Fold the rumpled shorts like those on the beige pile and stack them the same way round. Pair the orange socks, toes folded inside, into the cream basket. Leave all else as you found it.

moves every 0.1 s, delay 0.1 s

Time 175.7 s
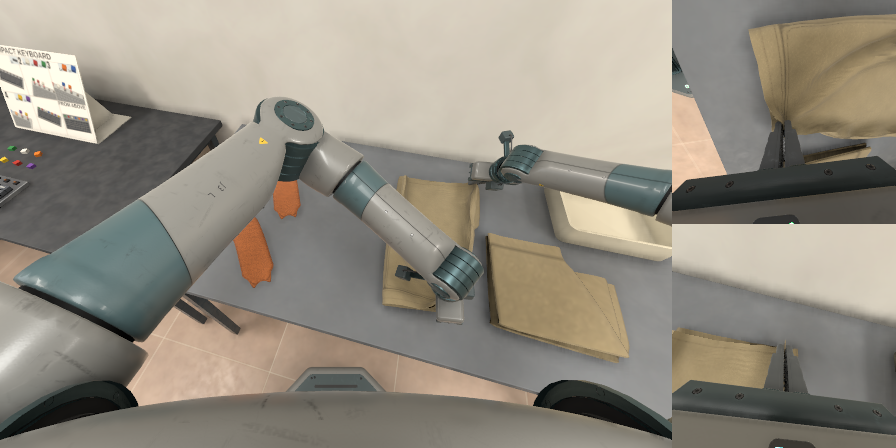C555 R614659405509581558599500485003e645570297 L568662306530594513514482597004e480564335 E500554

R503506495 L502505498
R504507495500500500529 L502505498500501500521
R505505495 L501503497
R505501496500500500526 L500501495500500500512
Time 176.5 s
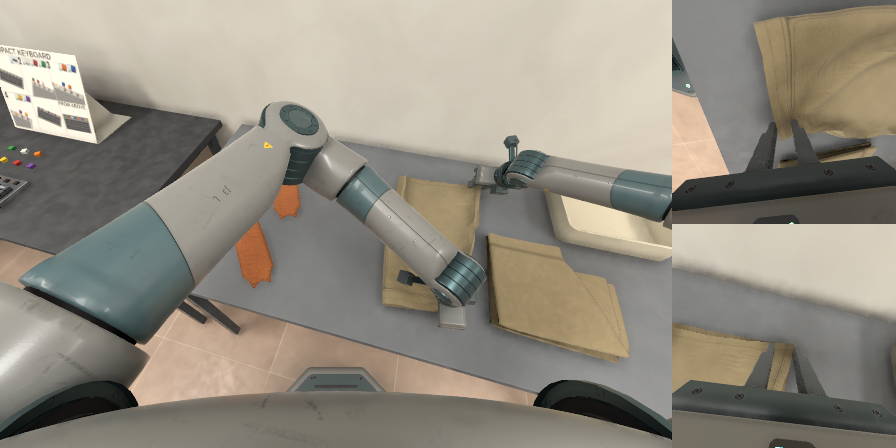C555 R618661403508581558599500485034e647571295 L569663303530594513514482597027e482566334 E500554

R508481495 L497482493
R505472494500500499505 L497474495500500500505
R504465494 L497468496
R503464493500500500500 L496468496500499500500
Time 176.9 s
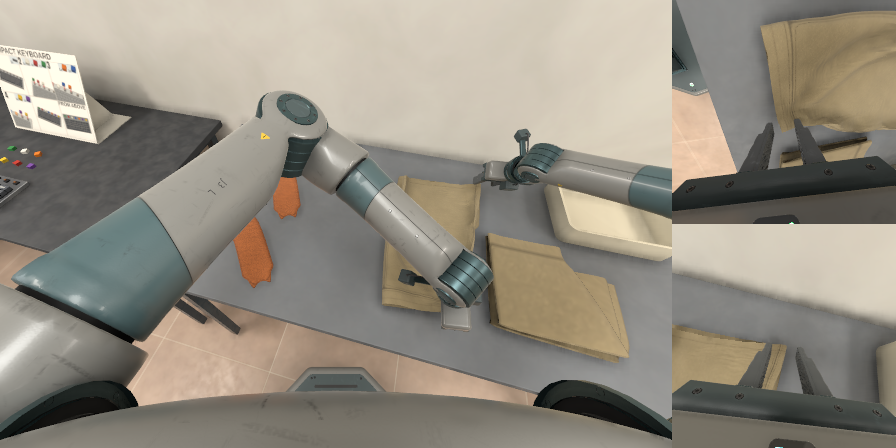C555 R621654402509581558599500485045e649568292 L568657301530594513514482597038e482562334 E500554

R502471490499503502500 L493474501498493499500
R500480486498507504504 L489482506496486499505
R499486484497509504500 L487487510494481499500e481505507
R498488483497510505500 L486489510493480499500e480507507
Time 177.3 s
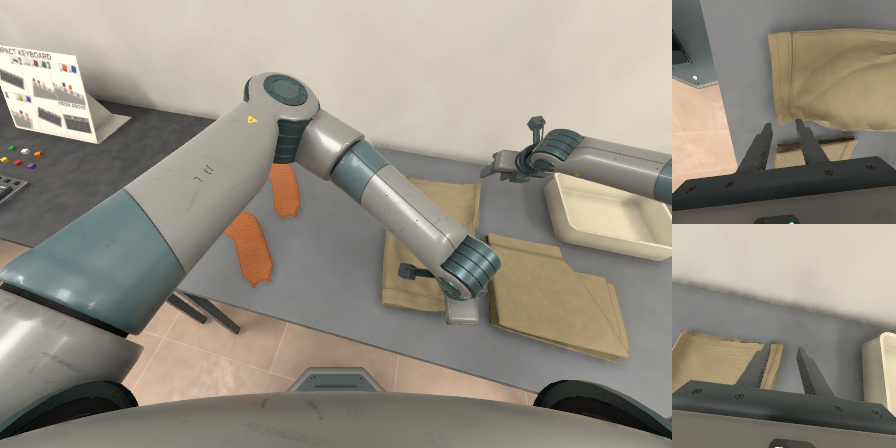C555 R621645399509582557598503481049e652563289 L565649302530595513504485599043e479556336 E500554

R498488482497510505500 L486490510493479498500
R498489481497510505503 L486490510494479498504
R498489481497510505500 L486489510494479498500
R498488482497510505500 L485489510493479499503
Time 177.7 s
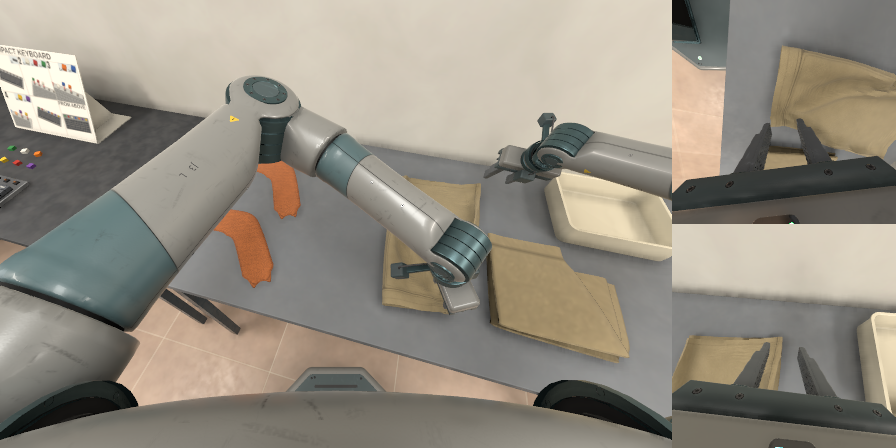C555 R621641392511584553595507469052e654562286 L561645306528595513479493598047e472558338 E500554

R497488483496510505500 L485489510493479499500
R498488483496510505504 L486490511493479499500
R498489482497510505500 L486490510494479499500
R498489482497510505500 L486490510494479498504
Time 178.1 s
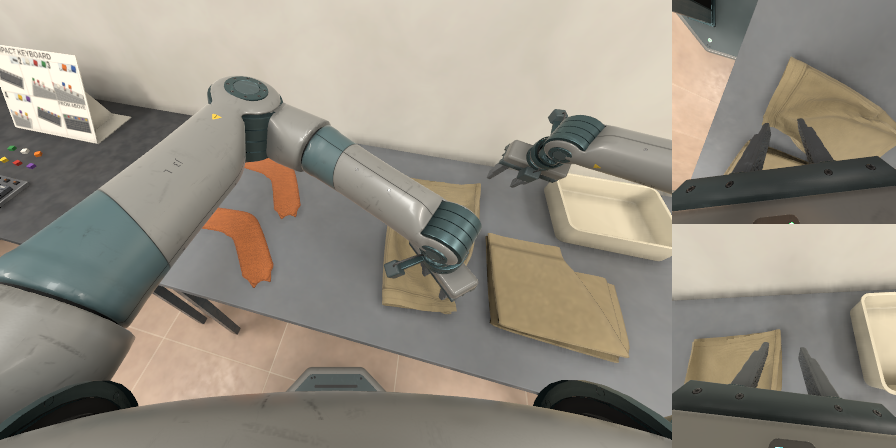C555 R621638387512587548590512457056e655560284 L556642310526596512455502589050e466559340 E500554

R498489482497510505500 L486489510494479498500
R497488482496510505503e502492497 L486489510493479498503
R497488482497510505500 L486489510493479499500
R498488482497510505500 L486489510493479499500
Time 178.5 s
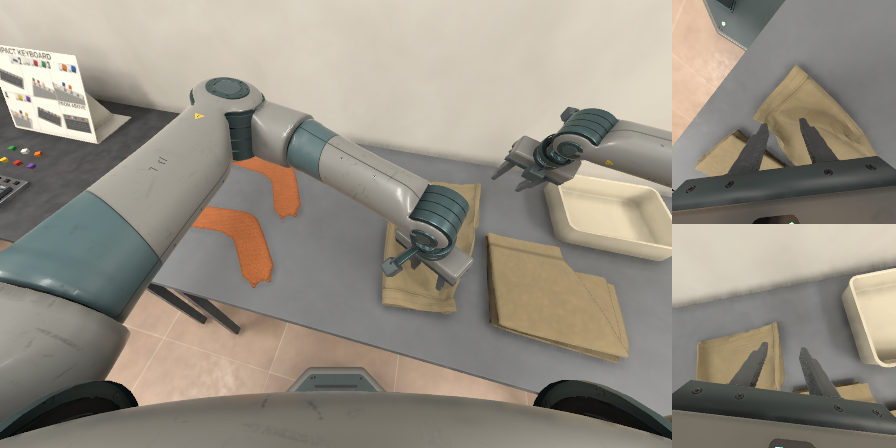C555 R620635381512589543583515446059e657559281 L552639314526596510434509575057e459560342 E500554

R498489482497511505500 L486490510494479499500
R498489482496510505503 L486490510494479499504
R497489482496510505500 L486489510494479499500
R497488482497510505500 L485489510493479499503
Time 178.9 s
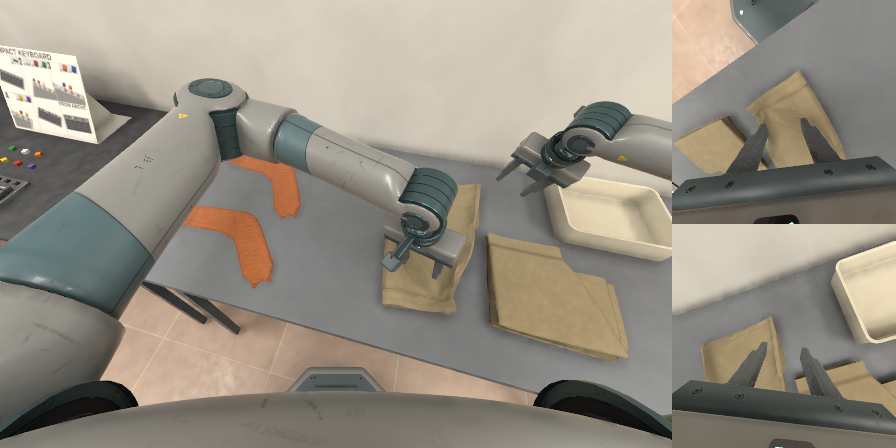C555 R620631375511592538574518436062e658557279 L547635317524597509418515555061e453561343 E500554

R497488482497510505500 L486489510493479498500
R498488483497510505500 L487490509494480498500
R498492488 L491493506496486499500
R498496493499503502503
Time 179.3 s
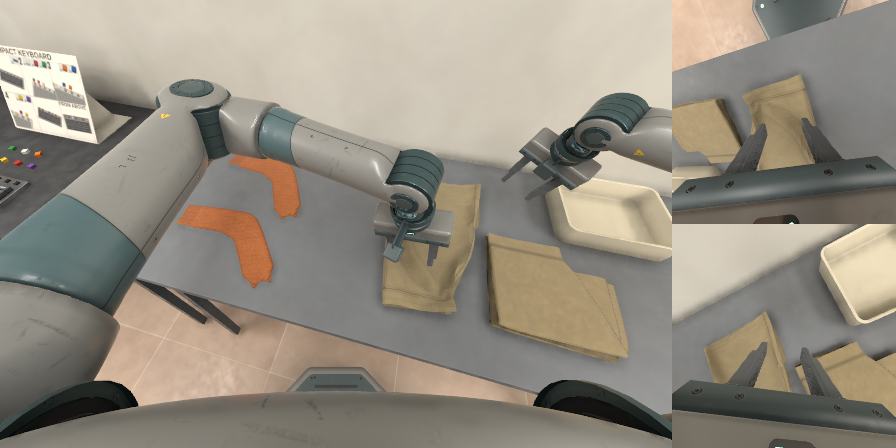C555 R619628369510594534565520427062e659555276 L543632321524597507407521532064e447561343 E500554

hold
L499499500
hold
hold
hold
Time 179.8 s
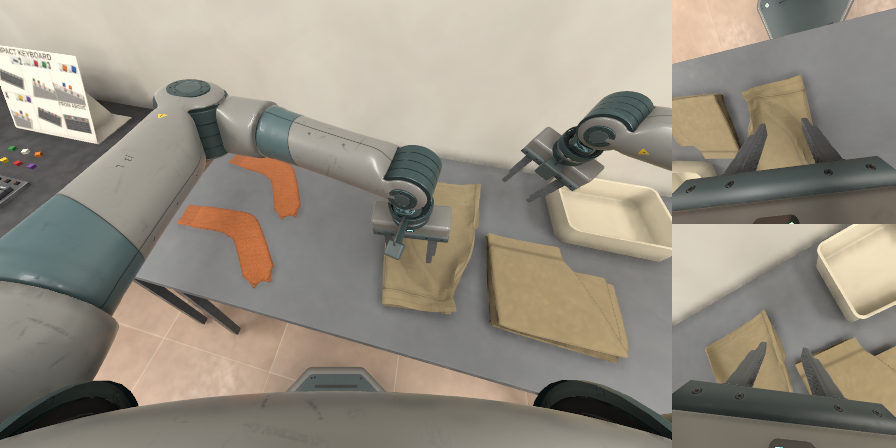C555 R619627368509594533564520426065e659555275 L542632322524597507406521528064e446561343 E500554

hold
R498498500 L498499500
R495498503 L496499501500499500500 B499499498
R491498506 L492499503 B497498495
R487499509500499500500 L490499505500498500500 B496496493
R483498513500498500500 L487499507 B495495491
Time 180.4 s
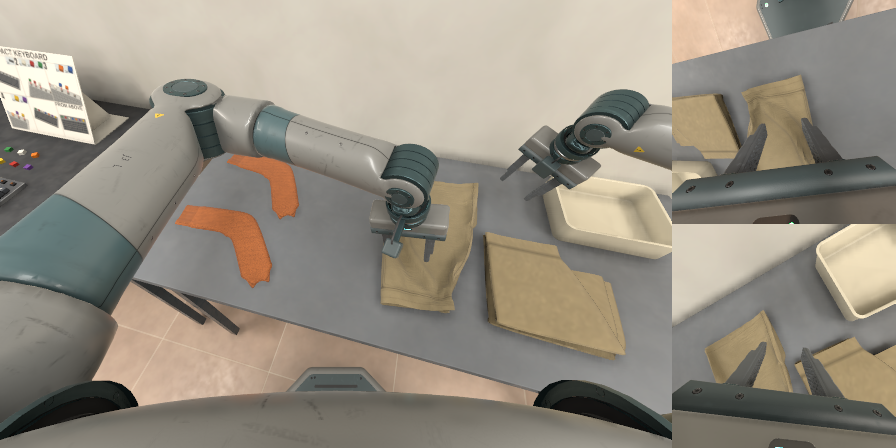C555 R618627370509594533564520426065e659555277 L541632323524597507406521527064e445561343 E500554

R479499517500497500500 L484499510500498500500 B493495489
R475499521500497500500 L479499512500497500500 B492494488
R470498523500496499500 L476499513500496500500 B492493486
R466498525500496500500 L473499515500496500500 B491492484
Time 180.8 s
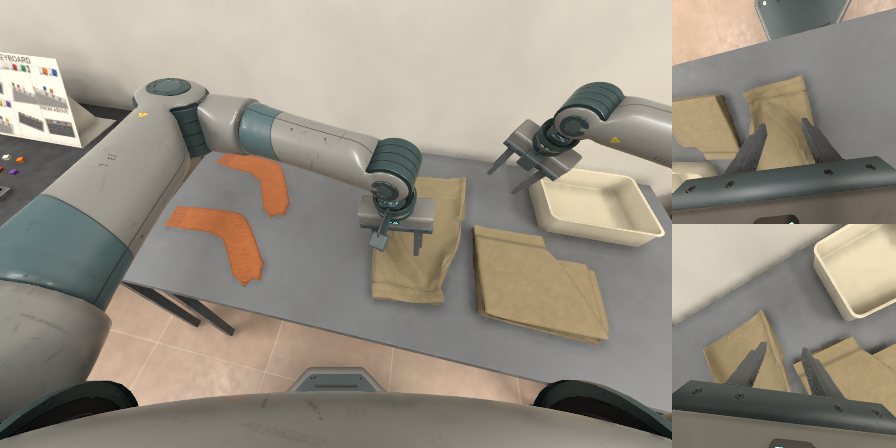C555 R610627376508594533566520428065e655556285 L535631326523597508405521525064e438561343 E500554

R464499527500496500500e477500538 L472499517500496500500 B489491482
R461499528501495500500 L470499517500495500500 B489490481
R459497529501495500500 L468499517500495500500 B488490481
R456498531501495500500 L466499518500495500500 B488490480
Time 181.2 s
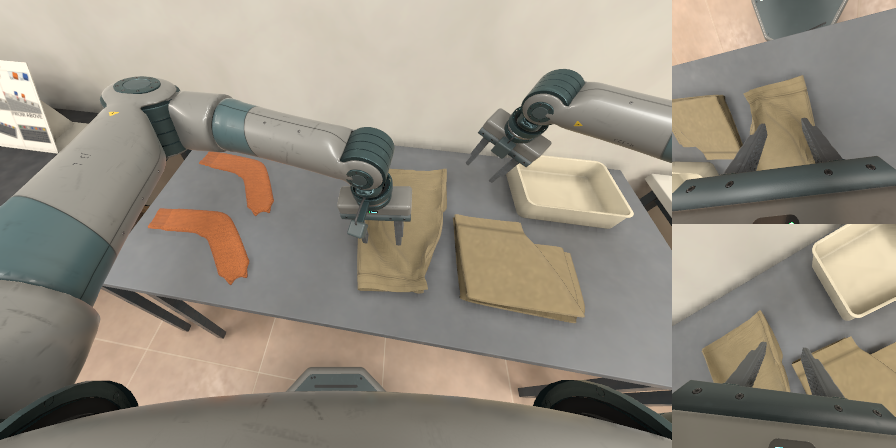C555 R598626386507594533570519431065e647555298 L526631333523597509404521519064e427560343 E500554

R454498531500495500500 L464499518500495500500 B488490480
R453498530500495500500 L464499517500495500500 B488490479
R453499530500494500500 L464499517500494500500 B487490479
R453498528501494500500 L465499516500495500500 B488490480
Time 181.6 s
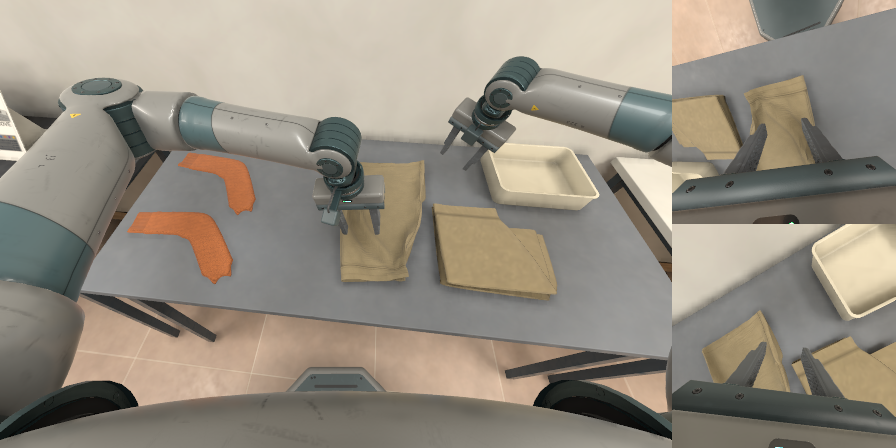C555 R583626397505594533574519436065e637556311 L514631339523597510403521514064e415559340 E500554

R454498526501495500500 L465499514501495500500 B488491481
R455499525501495500500 L466499514501495500500 B489491481
R457499523501496500500 L467499513500495500500 B489491482
R460499521501496500500 L469499512500496500500 B490492484
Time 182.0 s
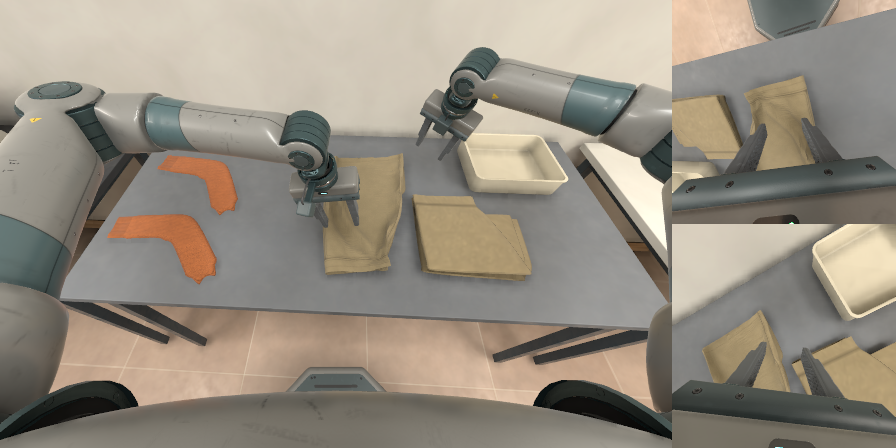C555 R568626407502594534578519441065e625557322 L503631345522597512403521508064e403559337 E500554

R464499518500496500500 L472499510500496500500 B491493485
R467498516500496500500 L474499508500496500500 B493493486
R470498514501497500500 L478500507 B494494489
R476499511501497500500 L482500506500498500500 B494495491
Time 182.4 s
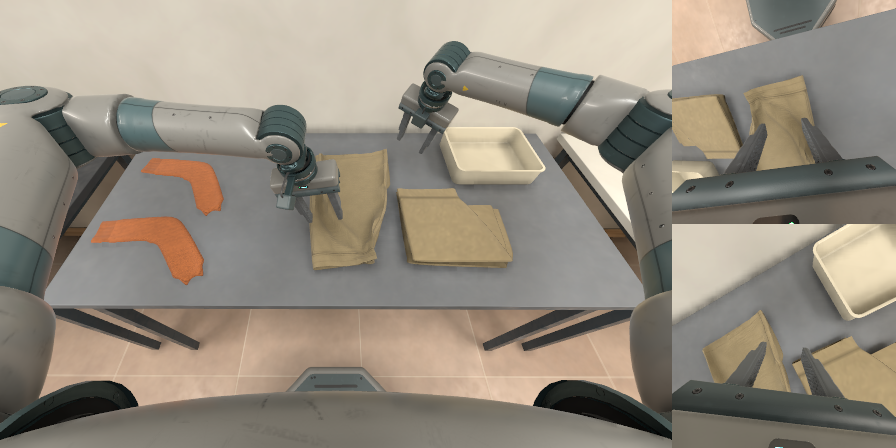C555 R556626413501594534581519444065e614558329 L493630348522597513402521503064e394559333 E500554

R480499508 L485500505500498500500 B495497493
R486498505 L489499502 B497498495
R491498503 B499499497
hold
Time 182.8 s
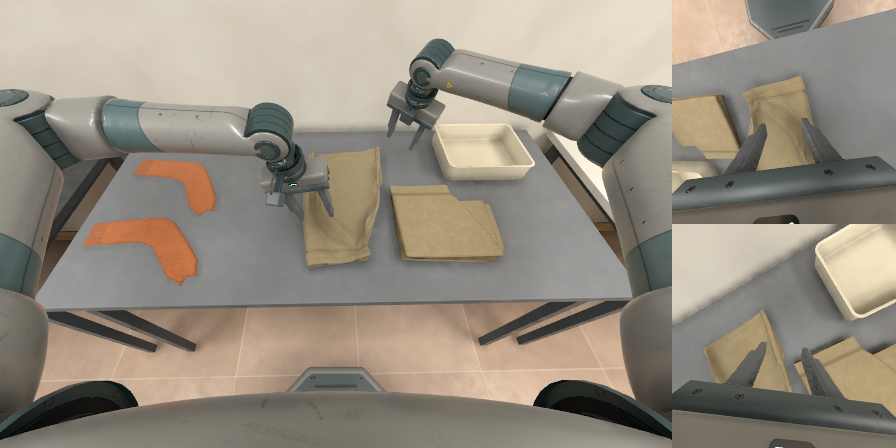C555 R549626417500594534582520446065e608558332 L489631350521597513402521501064e390558331 E500554

R498499500 L499499500
hold
hold
L500499498
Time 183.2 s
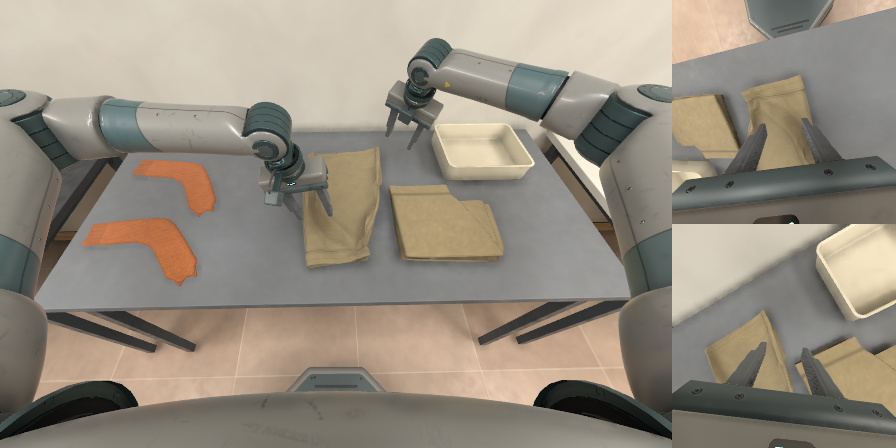C555 R549626417500594534582520446065e608558332 L488631350521597513402521501064e390558330 E500554

hold
hold
R495503488498504502500 L499502498498493499500
R491506476497507503500 L498504497497485499503
R487508467496509504500 L497506496496479498500
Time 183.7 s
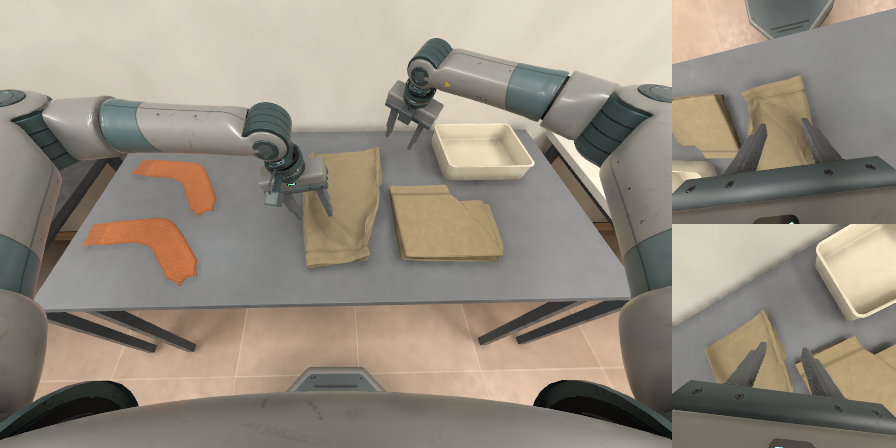C555 R548626416500594534581520445065e608558332 L488631350521597513402522499064e390559330 E500554

R487509465495510505503 L498507495495478498500
R486510465495511505500 L497507495495478498500
R486510465495511505500 L497507495495478498500
R486509465495511505500 L497507495495477498500
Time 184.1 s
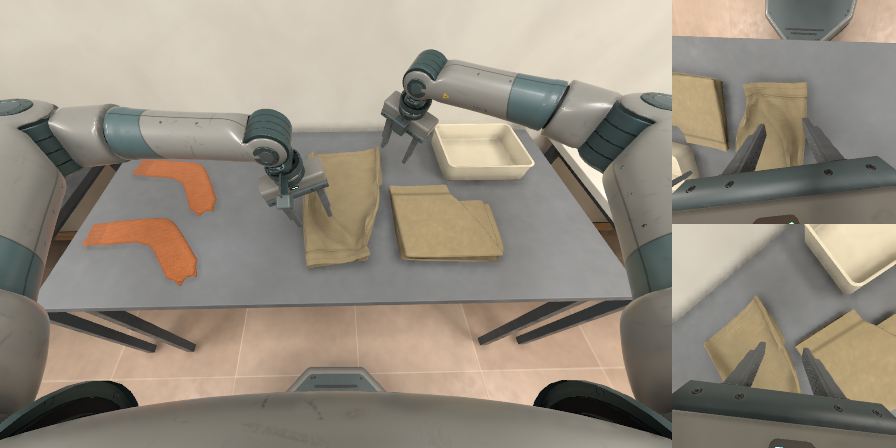C555 R544630405498596529573521435068e610560330 L487633349520597513406523473067e390562330 E500554

R486509465495510506500 L498507495495477498500
R486510465495510505500 L498507496495478498503
R486510465495510505503 L498508495495478499500
R486509466494511505500 L497508495495478499500
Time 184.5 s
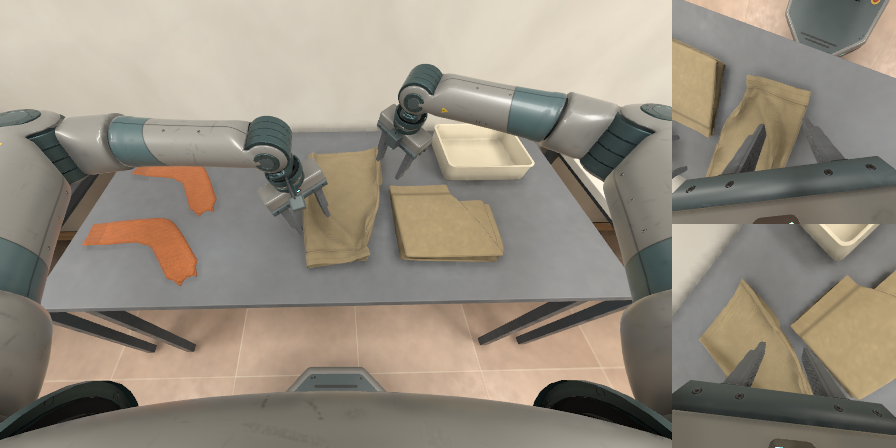C555 R539633393496597524563521425068e612563329 L486636348519597512418523448070e389565330 E500554

R486509466494511506504 L498507495495478498500
R486509465495511505500 L498507496495478498500
R486509465495510505500 L497507496495478498500
R486509465495510505500 L497507496495478498503
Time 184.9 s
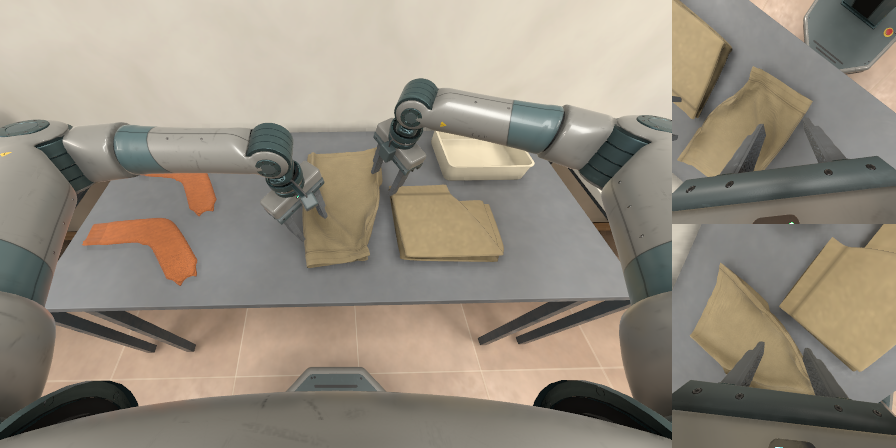C555 R534637382493598519551520416072e613567328 L486639346518598511435520427070e389569329 E500554

R486509465495510505500 L497507495495478498500
R485509465495510505503 L498508495495477498500
R485510465495511505500 L498507495495477498500e500508498
R485509466495511506500 L498507495495478498500
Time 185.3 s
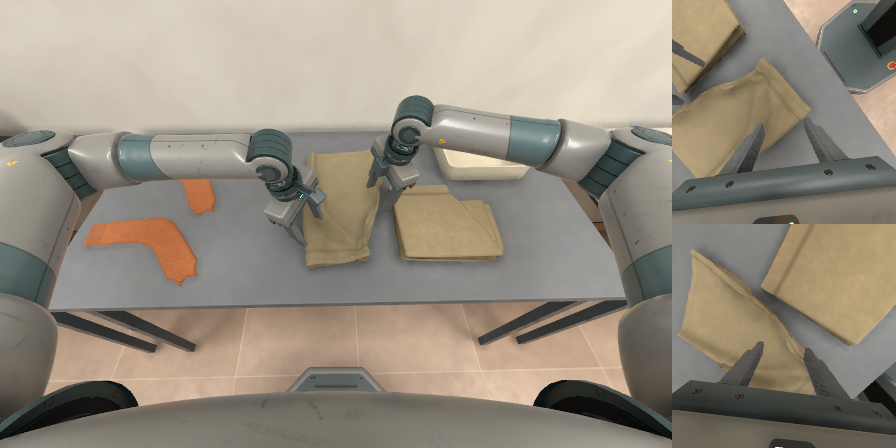C555 R529640370489598515539518410075e615571326 L485642345518598510458516411073e389573328 E500554

R486509466495511506500 L498507495495478498500
R486509466495510505500 L498507495495478498503
R486509466494510505500e500512496 L498507495495478499500
R485509466494510505503e500512496 L497508495495478499500
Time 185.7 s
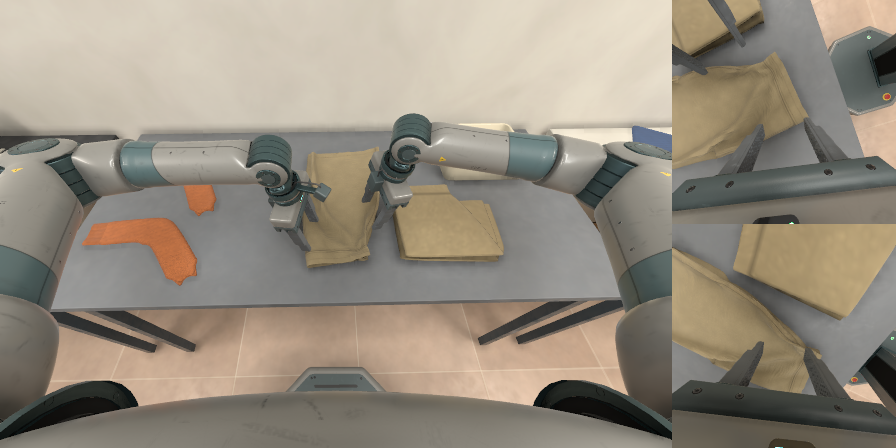C555 R524644359484598511525515404075e615576324 L484644344518598508484511402076e388576327 E500554

R486508468495510505500 L498507496495479498500
R490506476497507504500 L498505497497485499500
hold
hold
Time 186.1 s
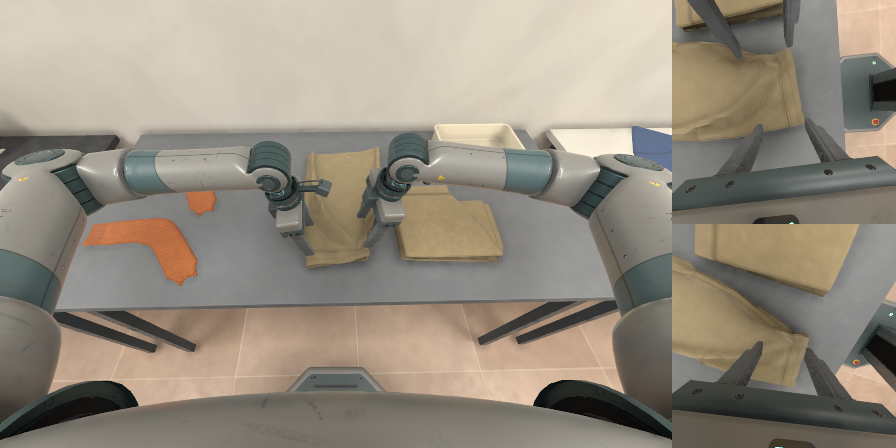C555 R519647348480598507514510401078e615581323 L483647343517598507508506400076e388579325 E500554

hold
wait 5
R501500499 L501499499
hold
L501499499
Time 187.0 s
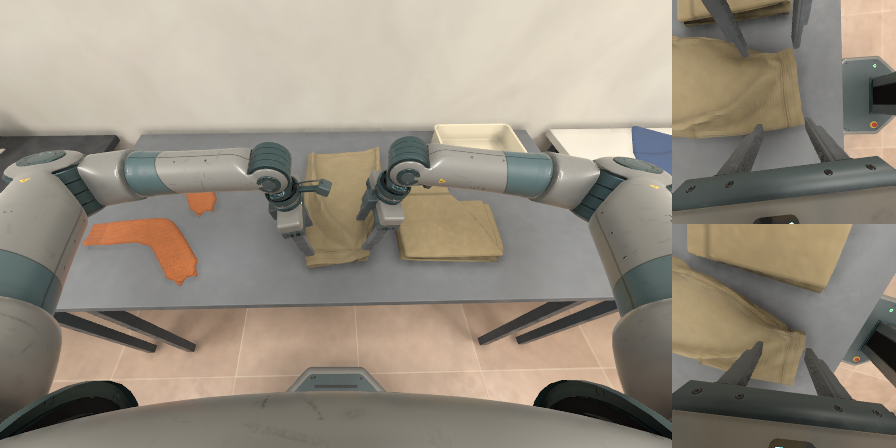C555 R519647347479597507513510401078e616581323 L483647343517598507510505401076e388580325 E500554

hold
hold
R500505495499500499496 L500505495
R501511492499501499493 L500512492
R501516489 L499517489501499501500
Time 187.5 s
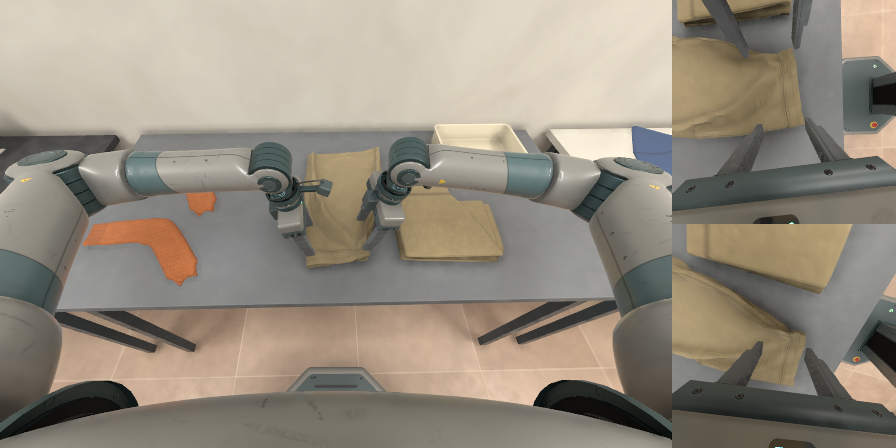C555 R519648347479598507513510401076e616581322 L484648343517598507510505401076e388580326 E500554

R501517488499501500497 L499518489501499501497
R501518487499501500500 L499518488501499501500
R501518488499501499500 L500518490
R501519492 L500519492
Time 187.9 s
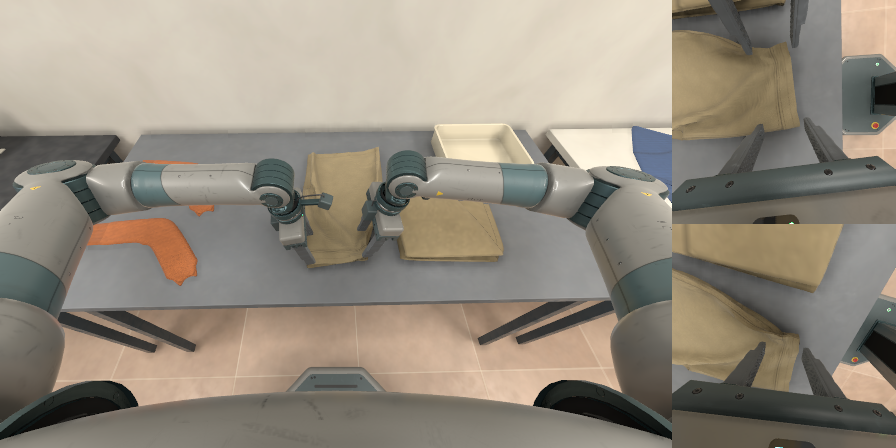C555 R520654343480598506512508401068e616585321 L483654339516598508511506401073e389584324 E500554

R500520495 L500520495
R500521498 L499521498
R500520499 L500520499
R500514499 L500514500
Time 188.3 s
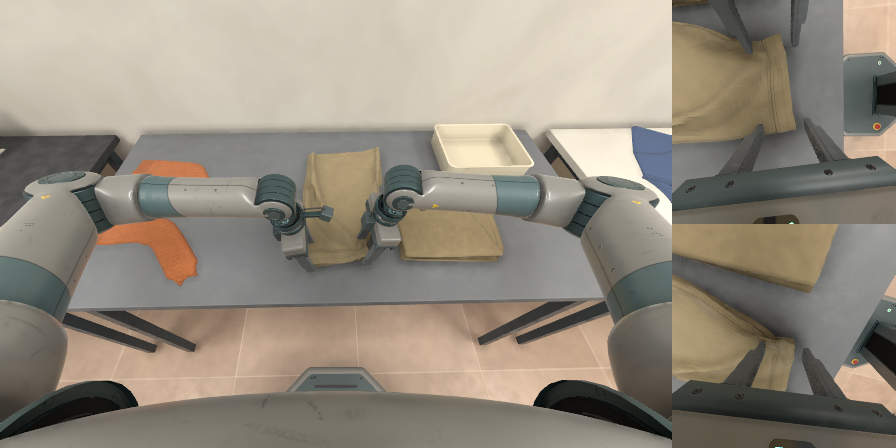C555 R520661341481598505511507401068e615589320 L483661337516598508511506401073e389589322 E500554

hold
hold
hold
hold
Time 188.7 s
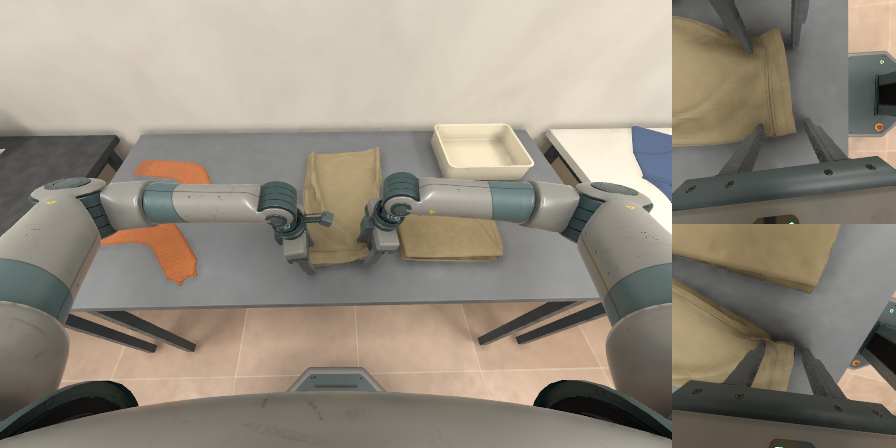C555 R520665342481598505511508401068e615591319 L483665338516598508511507401073e389591322 E500554

R500500499 L500500499
R500501499 L500501499
R500502499 L500502499
R499502499 L500502499
R499502499 L501502499
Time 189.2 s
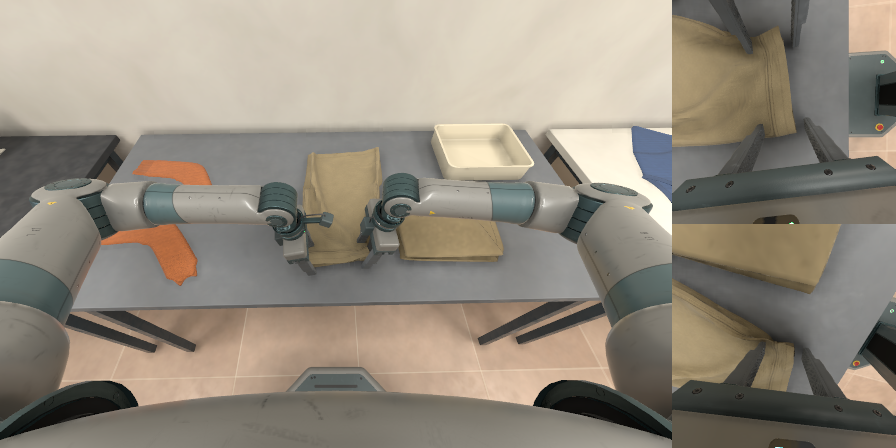C555 R520665341481598505511507401068e615592319 L483665338516598508511507401073e389591322 E500554

R499502499 L501502499
R500503500 L501502500
R499503500 L500503500
L500502499
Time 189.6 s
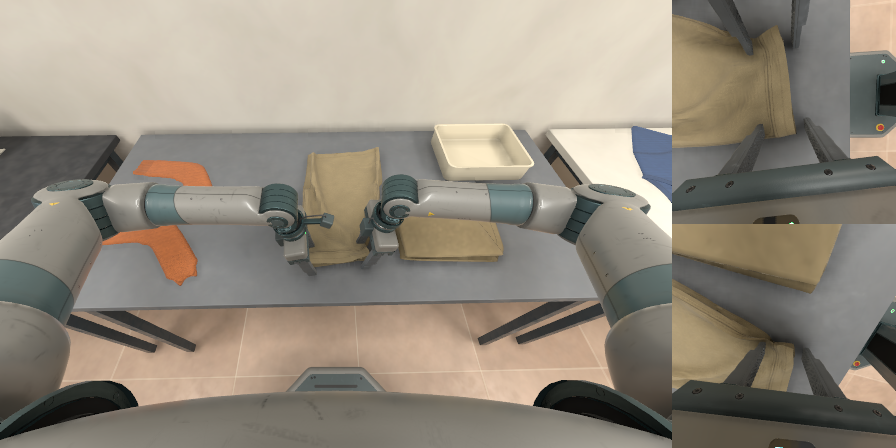C555 R520666342481598505511508401068e615592319 L484666338516598508511507401073e389592322 E500554

R499501499
L500500499
R500501499 L500501499500500501500
R500501499
L500501499
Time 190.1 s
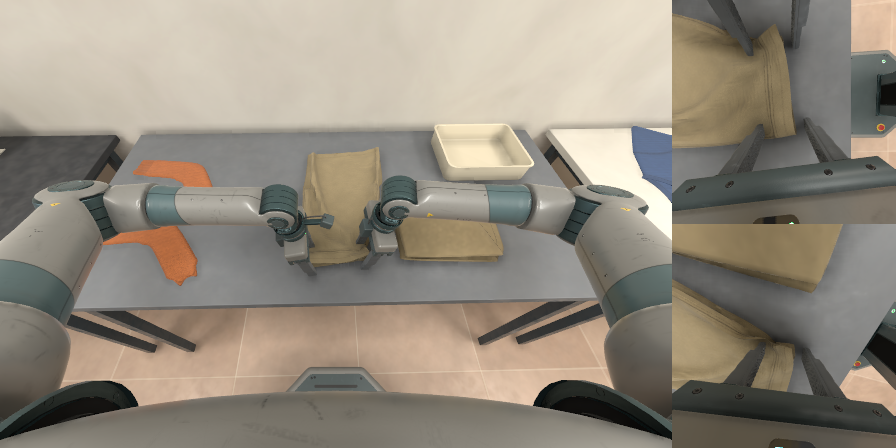C555 R519667342481598505511508401068e615593319 L484667338515598509511507401073e390592321 E500554

L500501499
hold
hold
hold
R500501501500500501493 L500500501500500500492
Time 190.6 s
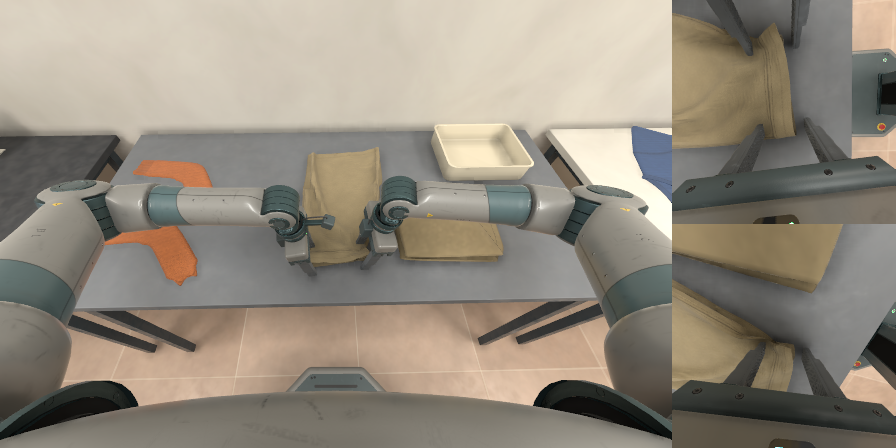C555 R519667342481598505511508401068e614593319 L484667338515599509511507401073e390592322 E500554

R499501503501500501485 L500501503500500500484
R499501504 L499501504
R499501505502500500493 L499500505501500500492
R499501506 L499500506502500500500
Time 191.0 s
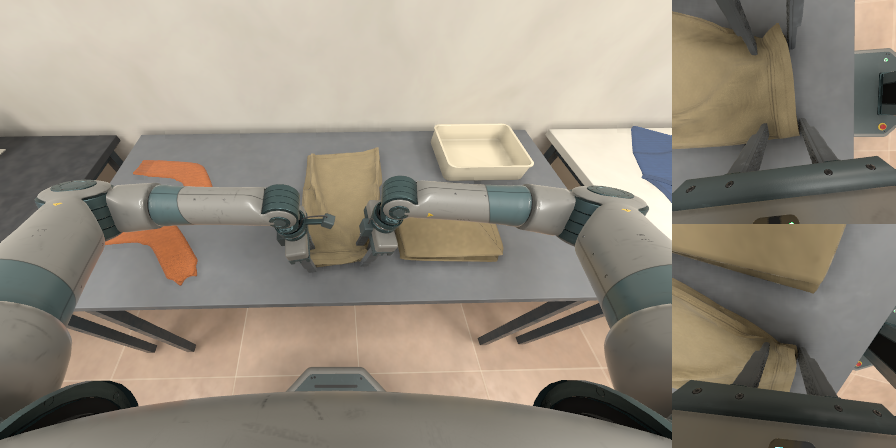C555 R519667343480598506511509401046e615593319 L483667339515598509511508401049e390592322 E500554

R499501505502500500492 L499500506502500500492
R499501506503500501500 L499500506502500500500
R499501506503500501492 L499500506502500500492
R499501506503500501500 L499500506503500500500
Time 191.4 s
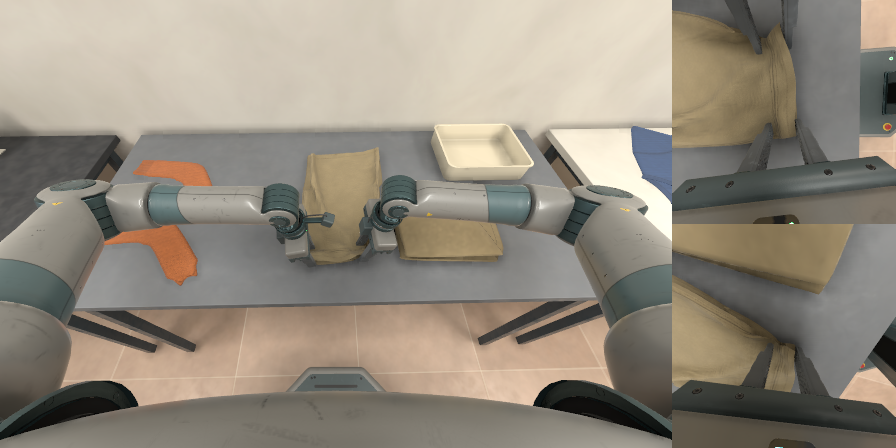C555 R519667345480598508511511401031e614593319 L483667341515598511511510401034e390592322 E500554

R499501507503500500490 L499500505503500500490
R499501507504500500500 L499500505503500500500
R499500506504500500493 L499500506503500500493
R499500506 L499500506
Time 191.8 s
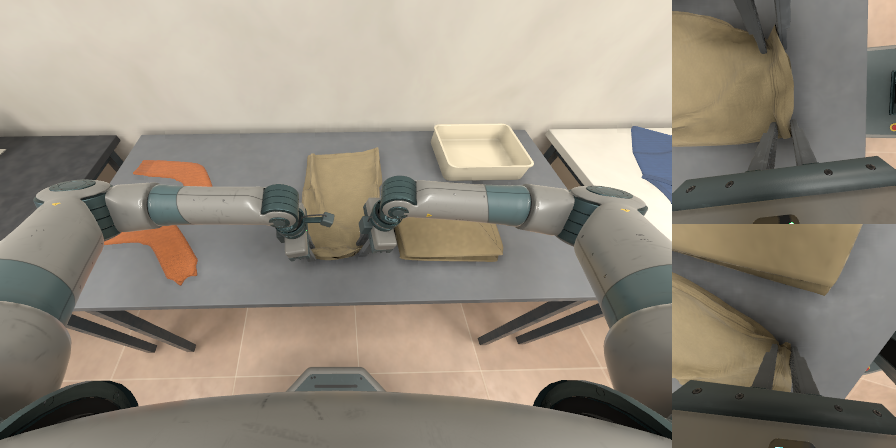C555 R519667347479597512511514402016e614593319 L483667343515598515511513401018e390592322 E500554

R500500505502501501492 L499500506502500500491
R500500505 L499499506
R500500505 L499500505
L499500504
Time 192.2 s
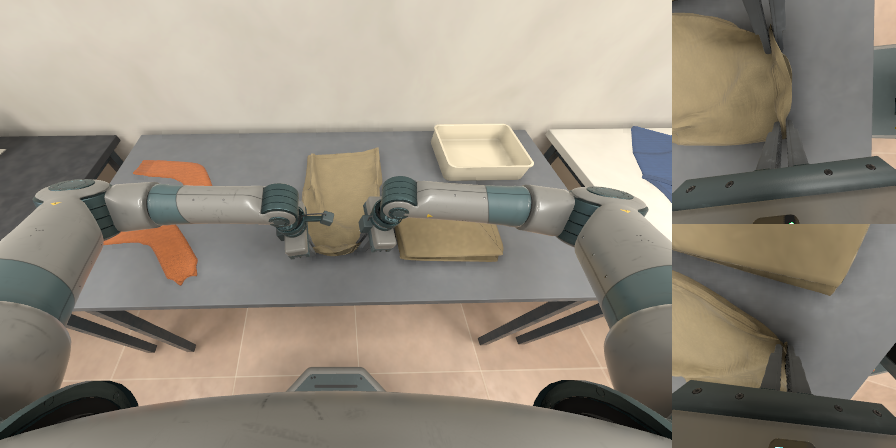C555 R518667348478597514511516402008e615593318 L483667345515598517511515402009e390592322 E500554

hold
L499501501500500500496
hold
hold
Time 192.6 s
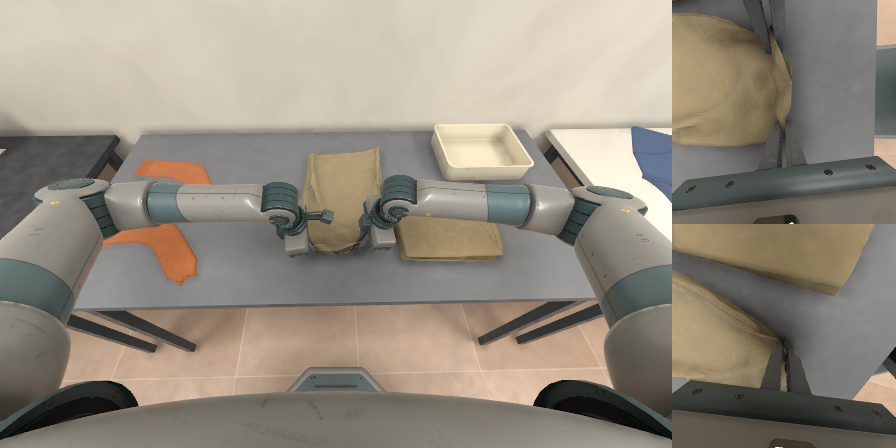C555 R518667349478597514511516402008e614593319 L483667346515597517511515402007e390591322 E500554

L499501500
R500500500500500499500
hold
hold
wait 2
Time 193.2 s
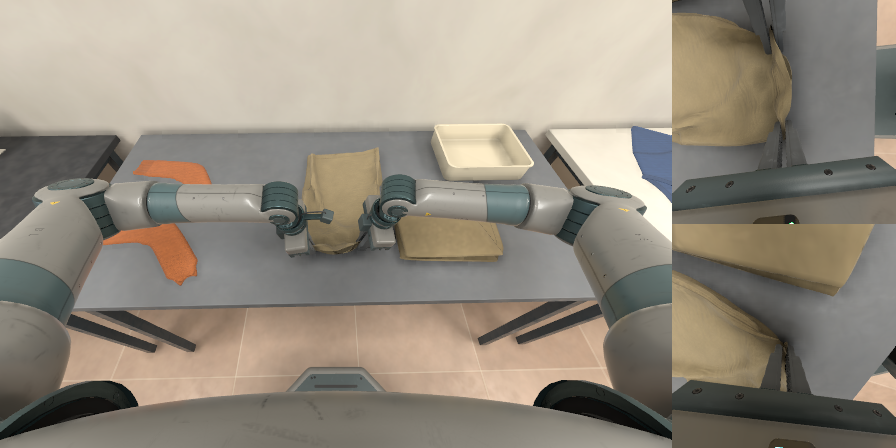C555 R518667349479597514511516402008e614593319 L483667346515597517511515402007e390591322 E500554

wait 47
L499500500
R501499500
hold
R500498500 L499499500
R500498499
hold
hold
hold
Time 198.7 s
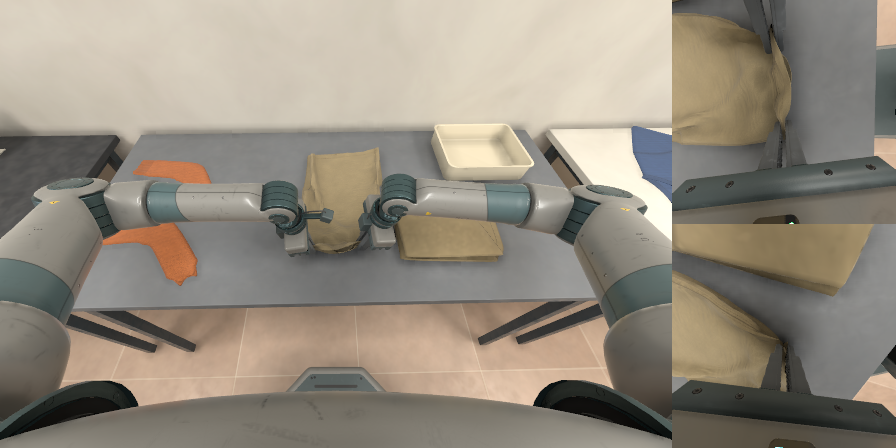C555 R518667349479597514511516402008e614593319 L483666346515598517511515402007e390591322 E500554

R500499499500500500497
hold
R500499500500500500497
hold
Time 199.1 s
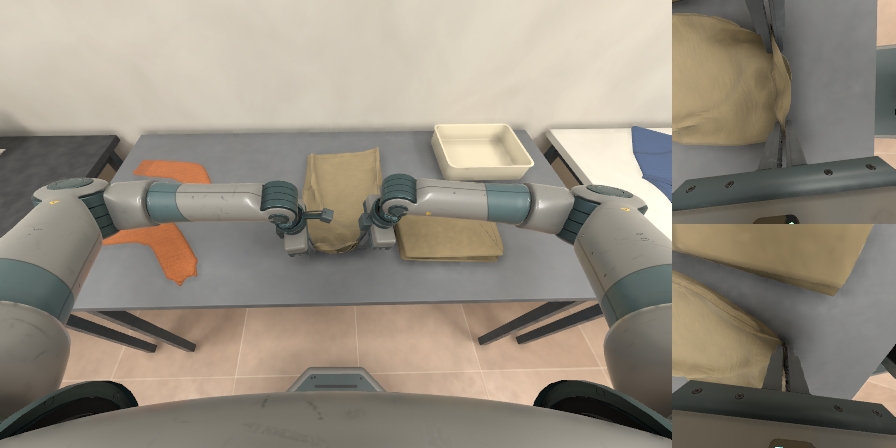C555 R518666349479597514511516402005e614593319 L483666346515598517511515402007e390591322 E500554

hold
R500500499
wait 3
R500490501502501500500 L500490501502501501500
R500480503503503500500 L500480504503502501500
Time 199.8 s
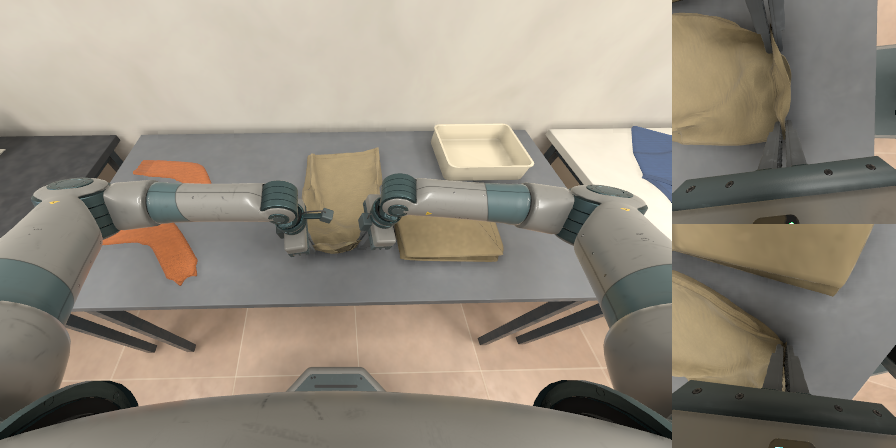C555 R518666349479597514511516402005e614593319 L483666346515598517511515402007e390591322 E500554

R500472505504504500500 L500473506505504502500
R500471506504504500500 L500471506505504502500
R500471509 L500471510
R500472514 L500471514
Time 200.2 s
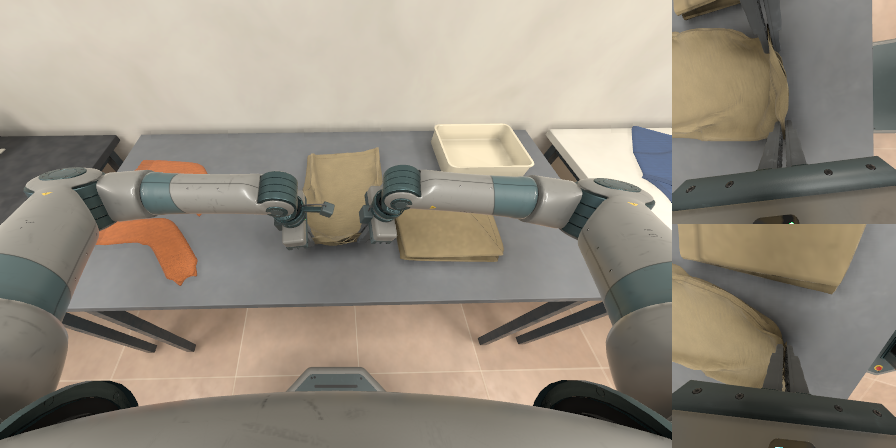C555 R518658351479596519507520402005e615590320 L483658348514597521507520402007e390587324 E500554

R500472517 L500472518
R500472518 L500472519
R500472518 L500472519
R500472518 L500472519
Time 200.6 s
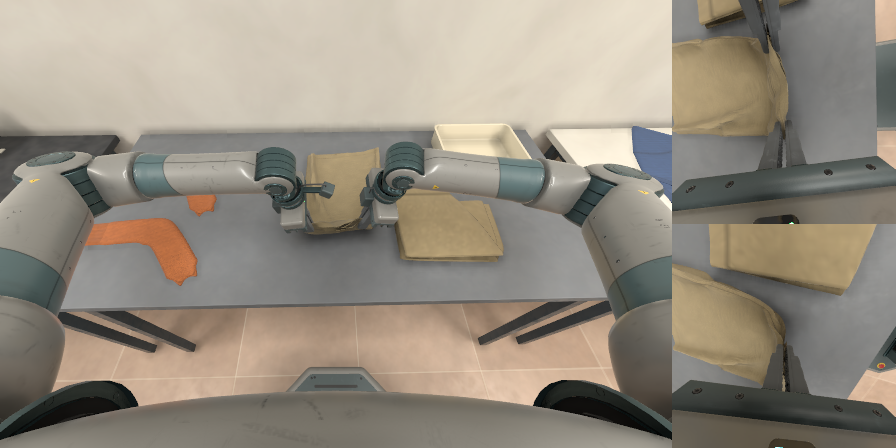C555 R519648357480596519506521402005e614584322 L483648354513597522506521402007e390581326 E500554

R500472518 L499473519
R500473518 L499473519e502480507
R500473517e495481509 L499472519
R500472518 L500472519
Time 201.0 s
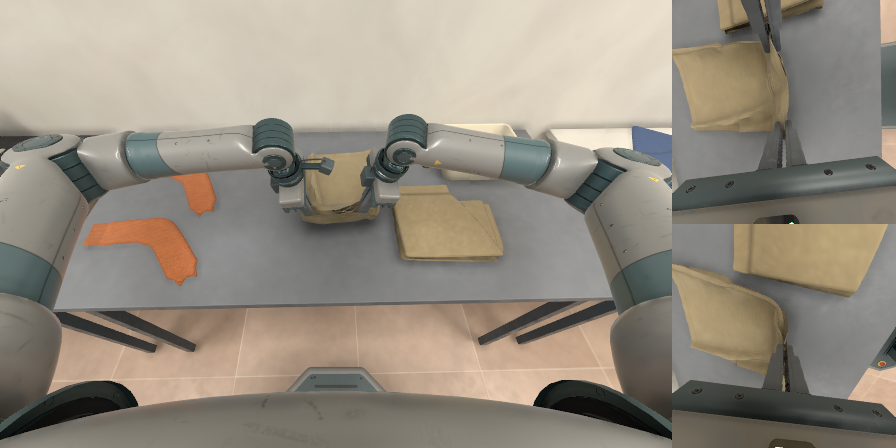C555 R518639363480596519506521402005e613579325 L483639361514597521506521402007e391574328 E500554

R500472518 L500473519
R500474517 L500474518
R500481511 L499481512
R500490505
